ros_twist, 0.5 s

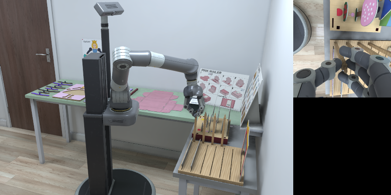R 533 -121 209, 17 -4 -98, 96 -23 17, 6, tips 0 -12 174, 30 3 175, 0 17 180, -30 2 174. Base. Camera 380 -1638 858, -9 93 -35, 100 9 0

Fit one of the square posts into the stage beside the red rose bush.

twist: {linear: {x: 0.002, y: 0.001, z: 0.064}, angular: {x: 0.00, y: 0.00, z: 0.00}}
gripper: {position: 0.000}
thumb: {thumb_x: 0.000, thumb_y: 0.000, thumb_z: 0.000}
index: {index_x: 0.000, index_y: -0.002, index_z: -0.001}
middle: {middle_x: 0.000, middle_y: -0.009, middle_z: -0.005}
ring: {ring_x: 0.000, ring_y: -0.002, ring_z: 0.000}
cmd_vel: {linear: {x: 0.000, y: 0.000}, angular: {z: 0.000}}
